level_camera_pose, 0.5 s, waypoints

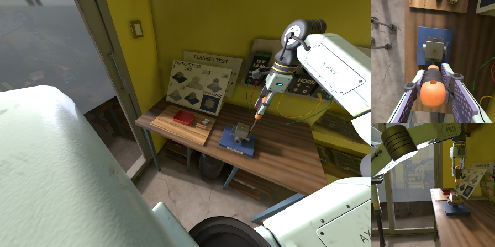R 316 304 415, -1 100 1, 37 0 93, 31. Base. Camera 1352, 0 69 72, 100 0 0
R579576354499600501537500593031 B500500500

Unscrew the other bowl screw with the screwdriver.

R579577353499600499425500567022
